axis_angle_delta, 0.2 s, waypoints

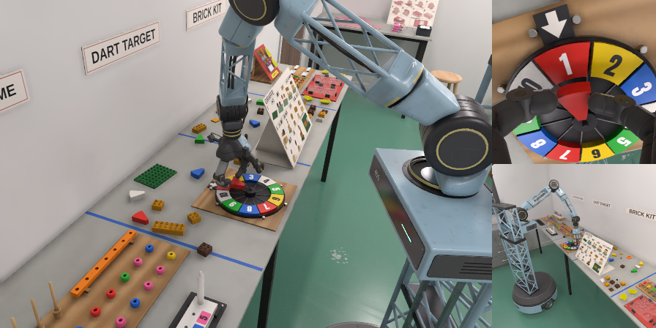R 516 -402 48, -7 -2 -100, -63 -77 6, 31, tips 0 -29 158, 30 108 170, 0 25 160, -30 106 171. Base. Camera 521 734 826, -3 -85 -53, -100 0 6

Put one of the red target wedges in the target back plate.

position: 0.2 -0.1 -0.2; rotation: 0.68 0.72 0.13 7.6; gripper: 1.6; thumb: 0.0 0.2 -0.1; index: 0.0 0.6 -0.5; middle: 0.0 -0.3 -0.1; ring: 0.0 0.0 0.0
base: 0.0 0.0 0.0
